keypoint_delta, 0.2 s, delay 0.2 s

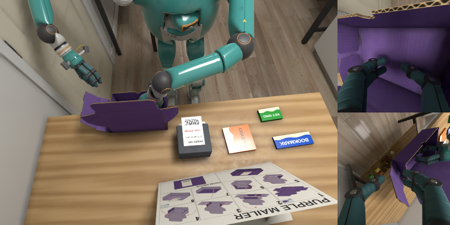R -366 683 492, 48 77 -42, 70 -62 -35, 39, tips 0 -28 146, 12 28 147, -12 28 146. L -164 762 380, -43 90 -2, 90 43 3, 29, tips 0 23 144, 12 -23 146, -12 -23 147. Base. Camera 789, -7 89 45, 100 8 0

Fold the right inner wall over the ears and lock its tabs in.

R491508493485507512479522507t500505499i500496499m500496499 L501512501519508502485492500t500519504i500500500m500500500 B500500500
